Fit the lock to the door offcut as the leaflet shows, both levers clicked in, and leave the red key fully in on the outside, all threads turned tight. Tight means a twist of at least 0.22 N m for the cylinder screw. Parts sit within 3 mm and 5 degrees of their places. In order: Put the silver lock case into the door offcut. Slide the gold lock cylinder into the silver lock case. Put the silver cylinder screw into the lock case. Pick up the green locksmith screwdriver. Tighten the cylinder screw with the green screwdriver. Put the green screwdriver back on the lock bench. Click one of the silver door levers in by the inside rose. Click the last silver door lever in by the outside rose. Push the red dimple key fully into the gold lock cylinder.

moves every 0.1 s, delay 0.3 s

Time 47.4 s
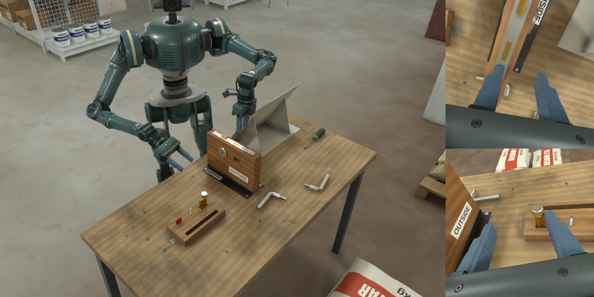C537 R471738536575545452446500416051e371713607 L529711574491599495550509586039e559670649

R508506494 L522503512498474508500
L522503511498475508500
L522504510497475508500
L522504509497474508500
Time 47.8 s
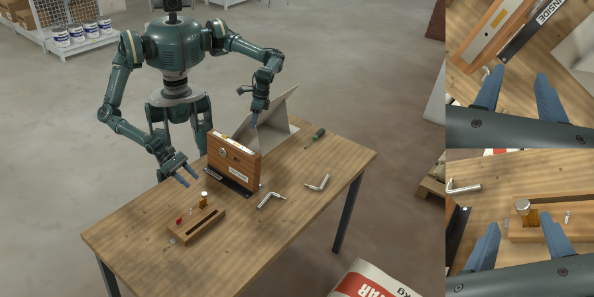C537 R477747528573549452445500417050e381713603 L539712580482597485511517598039e568673662

L522504510497474508500
L522504510497475508500
L523504510497475508500
L523504509497474508500
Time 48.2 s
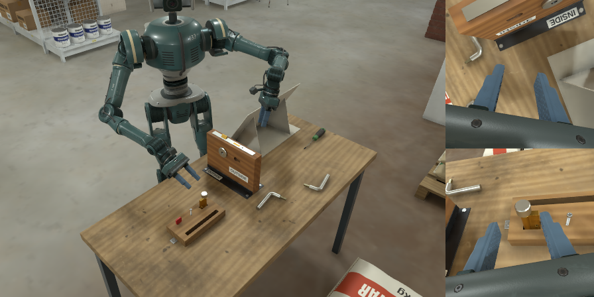C537 R477747528573549452445500417050e381714603 L549713584478594473472520594039e574676674

L523504510497474508500
L524504511497474508500
L525504511497475508500
L526504511497475508500
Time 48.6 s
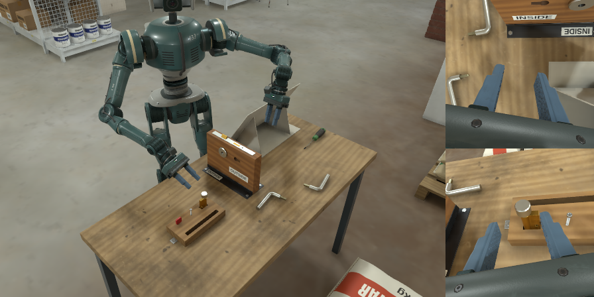C537 R477747528573549452445500417050e381714604 L559715588480590460436518574039e577677686

L527503511498474508500
L527503512498475508500
L526502512497477507500
L524501511497479506500
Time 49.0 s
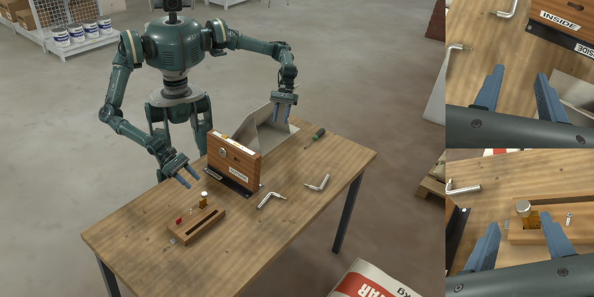C537 R477747528573549452445500417050e381714604 L570717593486586450411511544039e579676697

L518500508498484505500
L511500505499490503500
L505500502500495502500
hold
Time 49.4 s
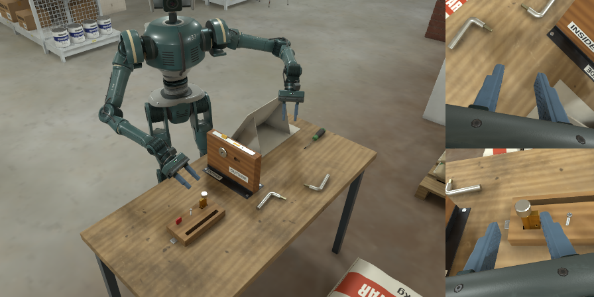C537 R477747528573549452445500417050e381714604 L581717598495582443401502511039e579675705

hold
L500500500
hold
hold
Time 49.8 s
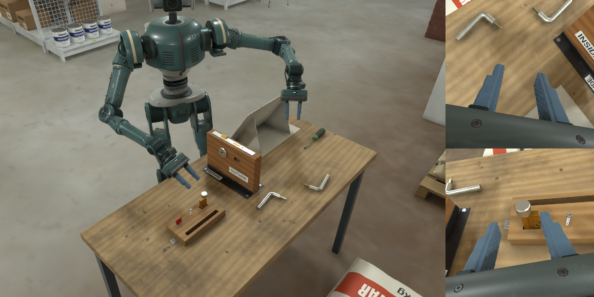C537 R477747528572549452445500417050e381714604 L583717599497582443400500505039e579674706

R500501499
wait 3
R508505494
R516511488501500501500
R520515484
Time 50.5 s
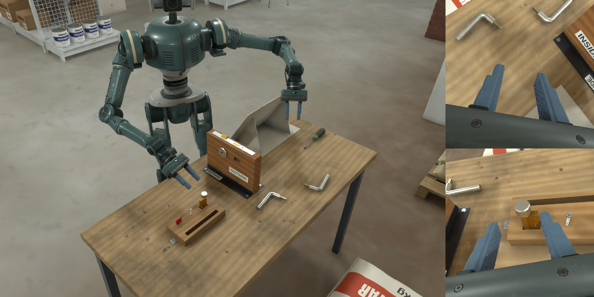C537 R477747528573549452445500417050e381714603 L583717599497582443400500505039e579674706

R519516484501501501500
R517514487
R514510490
R508506494
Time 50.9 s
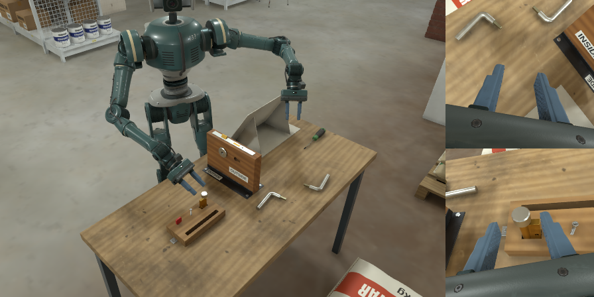C537 R485753522572551453445501417050e393712600 L583717599497582443400500505039e579674706

R503502498
hold
hold
R500500500500500500460
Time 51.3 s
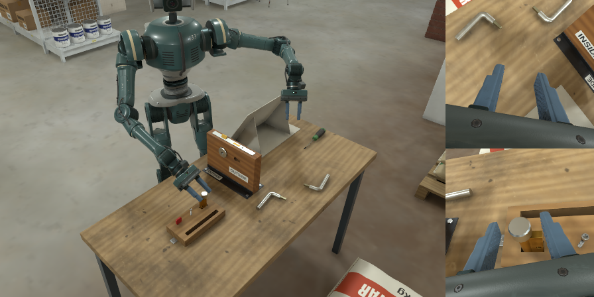C537 R489756519572551453444501417050e400711599 L583717599497582443400500505039e579674706

R500501500500500500460
R500501500500500500460
R500500500500500500461
hold
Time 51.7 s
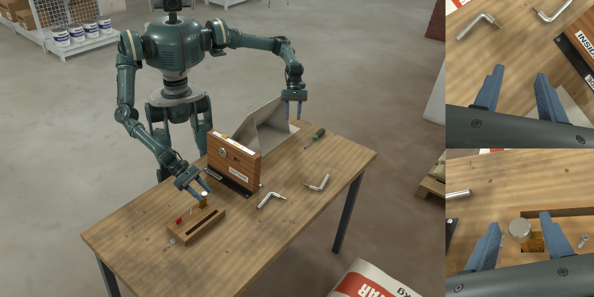C537 R489756519572551453444501417039e400711599 L583717599497582443400500505039e579674706

hold
R500498500 L500498500500499500500
R501487500 L500488501500495499500
R502474500 L500474502500491499500
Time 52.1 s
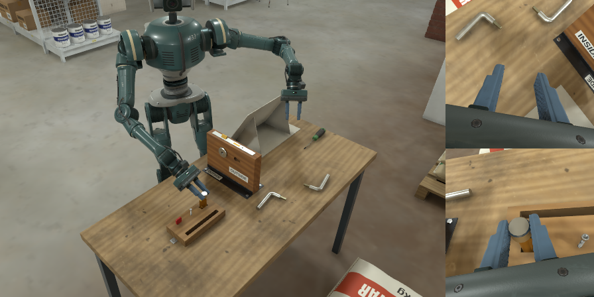C537 R489756519572551453444501417025e400711599 L583717599497582443400500505039e579674706

R502466500499499499500 L501459501500486500500
R500462502500499500500 L503448500500481500500
R497455506501498503500 L503446499500480500500
R494447510502496507500 L503449499500482500500
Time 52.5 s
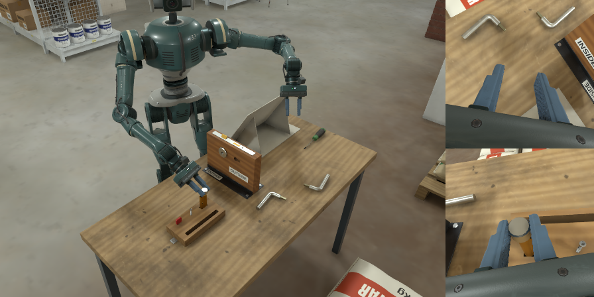C537 R490747519572551453445501417025e397709597 L584707599505582443400500492039e580672706

R490447516504493514500 L503461500500486500500
R488450520505490519500 L502475500500491500500
R487455522505488523500 L501488500500495500500
R486459522506487524500
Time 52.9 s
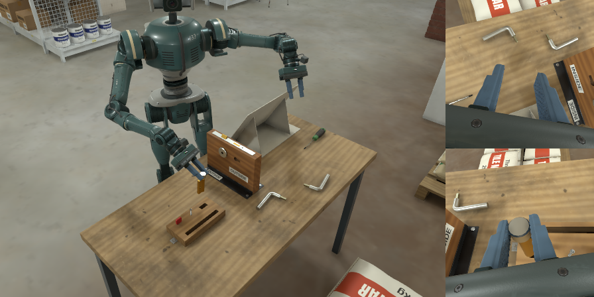C537 R487727523568561459450498414025e390701592 L585686599519582446406500466039e580668699

R485459522507487525500
R486459522507487525500
R487460520506488522500
R488463518505490518500
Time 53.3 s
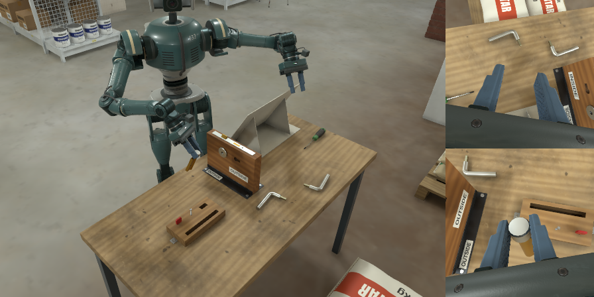C537 R481708533549584476468491406025e393684584 L585682599522582447408500462039e580668697

R491471513504493513500
R494480508502495509500
R497490505
hold
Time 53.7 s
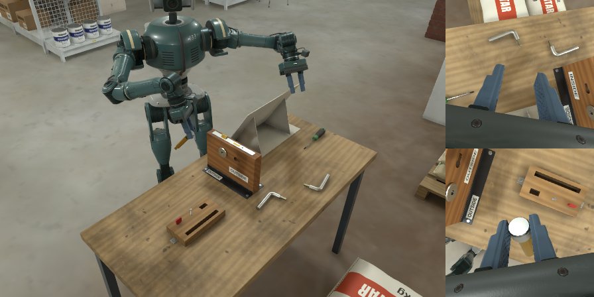C537 R475693540527595487484491402025e400669581 L585683599522582447407500462039e580668697

hold
hold
B501501503
B503503513
R501499500 B506506527
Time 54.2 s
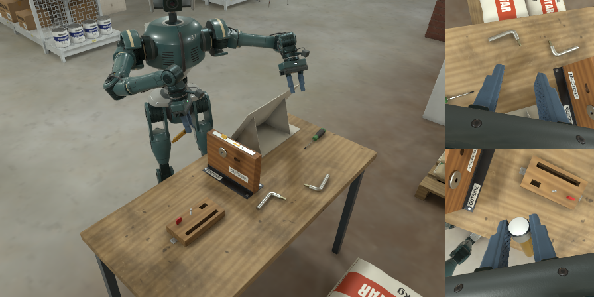C537 R475690542524596489487492401025e401667581 L585683599522582447407500462039e580668697

R502499500500500501500 B510509541
B513512552
B514515561
B516517569
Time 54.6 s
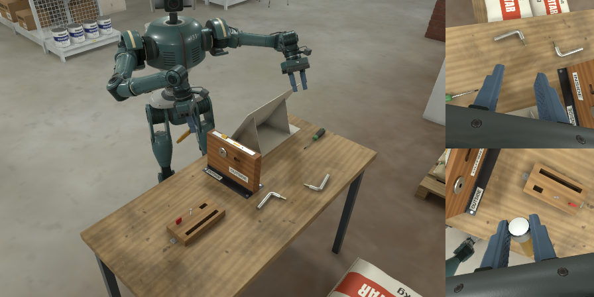C537 R485690542525596490492492401025e413667577 L592682606525582448410500457039e582668706

B517517573
B517517573
B516517571
B515516567
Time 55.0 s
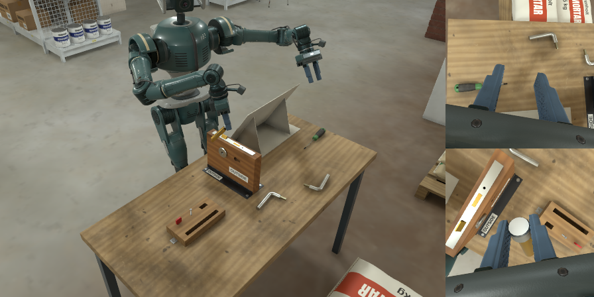C537 R522690550525597495511492401025e446667570 L615683632534582454420500440039e586668730

B513514558
B511511550
B509508537
B506505524
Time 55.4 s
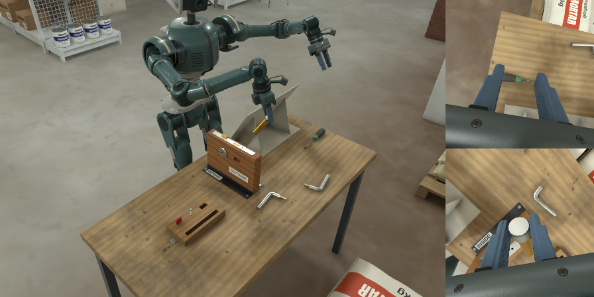C537 R559690565526597500532492406025e479667569 L633683666543582462434500425039e584668754

hold
hold
hold
hold
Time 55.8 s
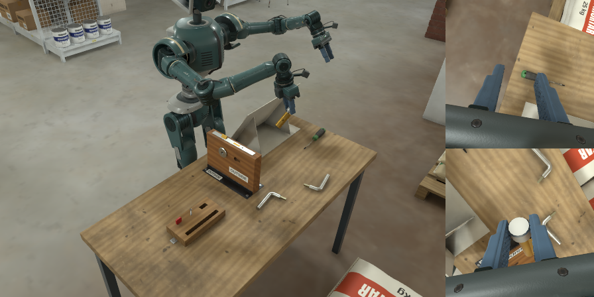C537 R576690576525597503541492409025e492667571 L639683683546582466441500419039e582668763

hold
R495511503498498505500
R488524506497495510500
R481538509496492515500
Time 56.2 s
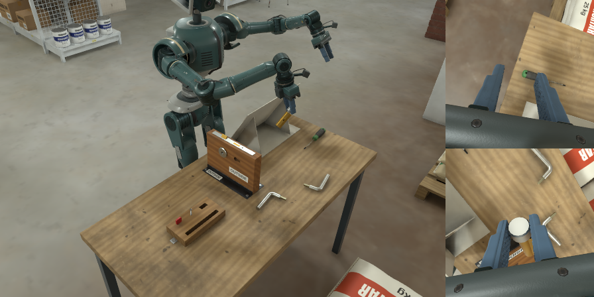C537 R575690575526597503541492409025e491667570 L638683682546582466441500419039e582668763

R477547511494490519500
R473554512493489522500e506510506
R471556513493489524500e508502507
R471556512493489524500e512500510
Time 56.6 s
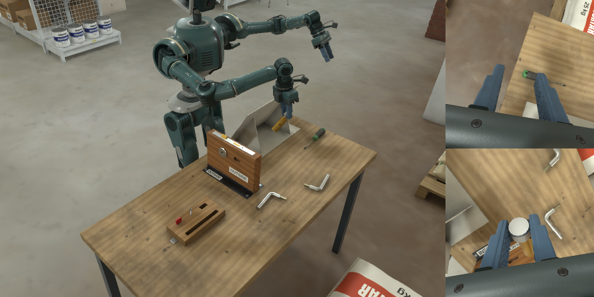C537 R569703578509600499549495413025e493671572 L638683682546582466441500419039e582668763

R472554511493488523500e515507514
R475550510494489521500e516511517
R479542509494491518500e516510518
R485529506495494513500
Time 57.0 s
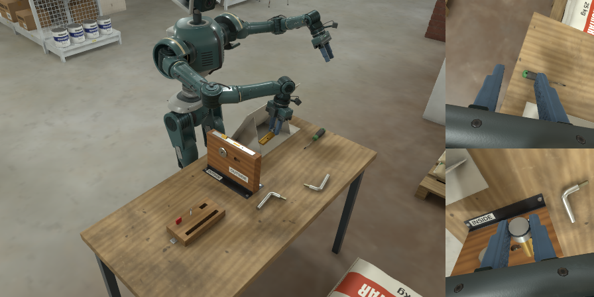C537 R557727583476596487563506423025e498673576 L639683682546582466441500419039e582668763

R490518504497496509500
R495508502
hold
hold
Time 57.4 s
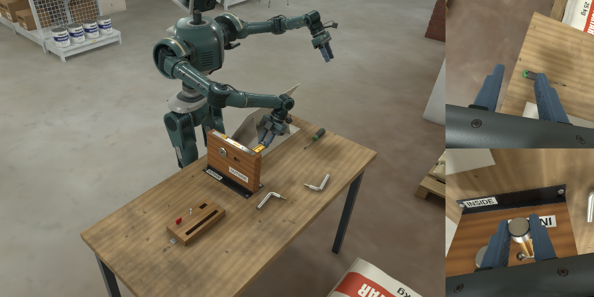C537 R549744586456587477570517430025e503678583 L639683682546582466441500419039e582668763

R492498500e495494493
R484497499500501500500e489490486
R483497499501501500500e489491486
R486497499501501501500
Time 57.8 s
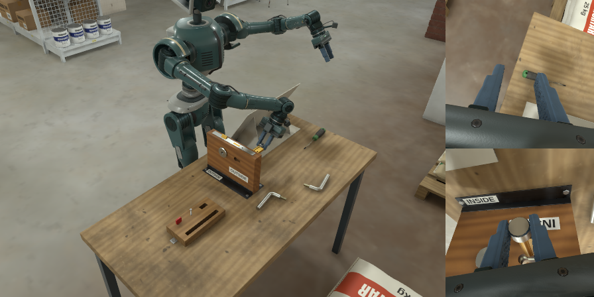C537 R548745587454586476570518431025e502678582 L639683682546582466441500419039e582668763

R492498500
R497498500
hold
hold
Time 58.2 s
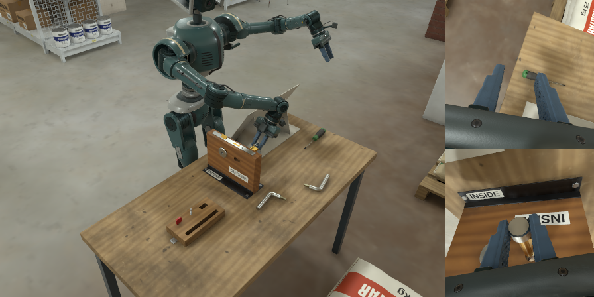C537 R542744586454586477569519430025e498675577 L638683682546582466441500419039e582668763

hold
R499500499
R497500497500500501500
R496500496
R496499496
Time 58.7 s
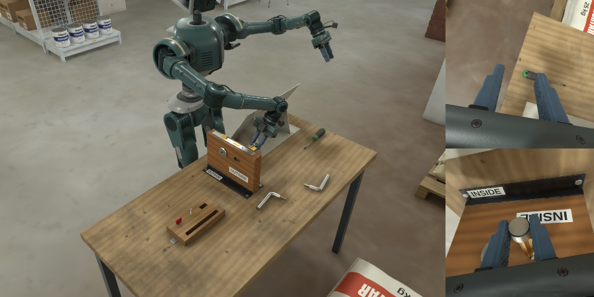C537 R541744586454586477569519430025e498675577 L639683682546582466441500419039e582668763

R496499496
R495499494
R500500500
R500500500499501501500
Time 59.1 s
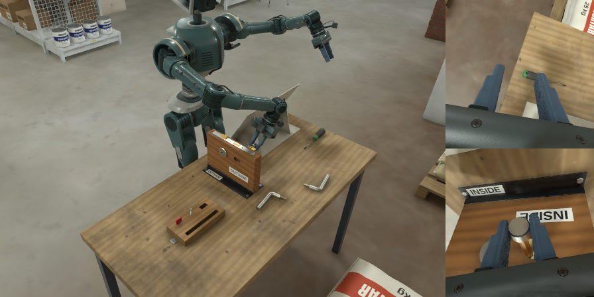C537 R540744585454586478569519431025e497675576 L639683682546582466441500419039e582668763

R500500500
hold
hold
hold
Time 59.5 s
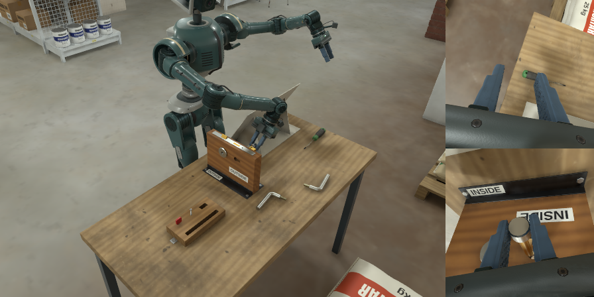C537 R540744585453586478569520430024e497675576 L639683682546582466441500419039e582668763

hold
R500499499
R500500498
hold
R499501500
R498500500
hold
R498498500
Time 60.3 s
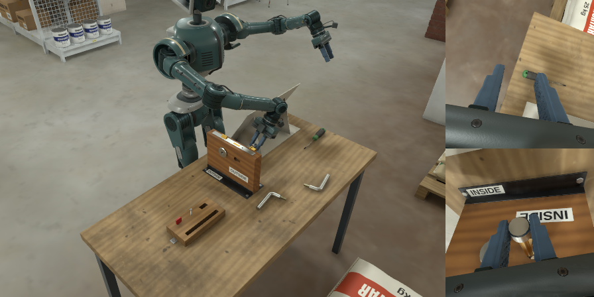C537 R540744585453586478569519430024e497675576 L639683682546582466441500419039e582668763

hold
R499498499
R500498498
R501499497499501501500
